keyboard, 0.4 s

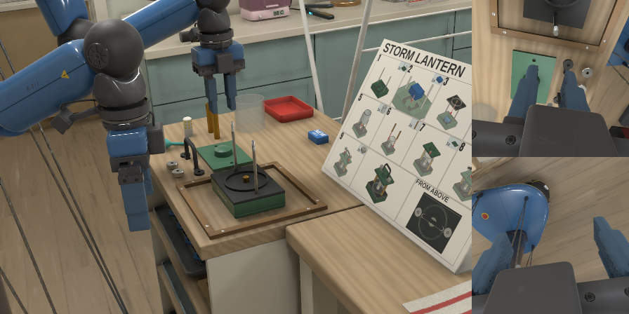R -165 379 721, 1 100 0, 10 -1 -99, 94. L -57 371 1114, 0 100 1, -94 0 -35, 28. Base. Camera 539, -3 40 92, 100 8 0

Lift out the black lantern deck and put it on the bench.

L> d25 s62
